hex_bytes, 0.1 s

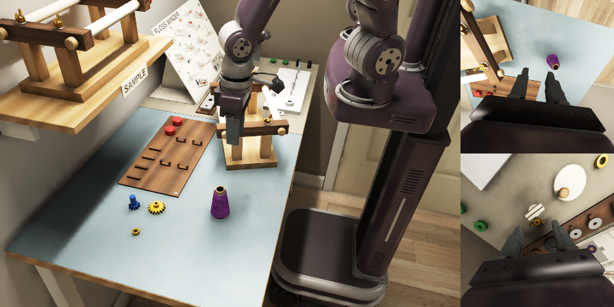R 97 654 1445, 1 100 0, -69 1 -73, 59. L 18 500 696, 0 100 0, -26 0 -97, 36. Base. Camera 700, 1 63 78, 100 -1 0

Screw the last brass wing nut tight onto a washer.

7FE7FD8748018027F25F98008008008008008009ED800800800
